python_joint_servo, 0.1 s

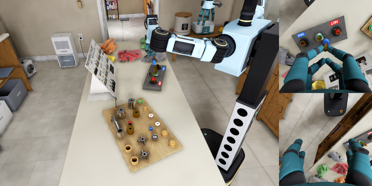R joints -21 133 52 114 -45 92 142, 363 -193 368, 0 0 -100, 0 100 0, 112, tips 19 -66 131, 19 66 131, -19 66 131, -19 -66 131. L joints 104 43 -99 90 100 -91 -31, 515 204 215, -1 1 -100, -22 98 1, 4, tips 19 9 131, 19 -11 132, -19 -6 130, -19 6 130. Torso joints 728. Base. Camera -259 1073 767, 58 -55 -61, -71 -70 -4
right.servo_j([-0.365, 2.321, 0.911, 1.995, -0.778, 1.600, 2.485])
right.gripper.move(0.112)
right.move_thumb(0.019, -0.066, 0.131)
right.move_index(0.019, 0.066, 0.131)
right.move_middle(-0.019, 0.066, 0.131)
right.move_ring(-0.019, -0.066, 0.131)
left.servo_j([1.820, 0.752, -1.726, 1.574, 1.753, -1.596, -0.544])
left.gripper.move(0.004)
left.move_thumb(0.019, 0.009, 0.131)
left.move_index(0.019, -0.011, 0.132)
left.move_middle(-0.019, -0.006, 0.130)
left.move_ring(-0.019, 0.006, 0.130)
torso.move(0.728)
base.move(0.000, 0.000, 0.000)

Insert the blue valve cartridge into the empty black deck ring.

right.servo_j([-0.365, 2.320, 0.911, 1.995, -0.778, 1.600, 2.484])
left.servo_j([1.774, 0.480, -1.701, 1.309, 1.752, -1.583, -0.534])
left.gripper.move(0.000)
left.move_thumb(0.019, 0.000, 0.128)
left.move_index(0.019, 0.005, 0.125)
left.move_middle(-0.019, 0.005, 0.125)
left.move_ring(-0.019, -0.004, 0.125)
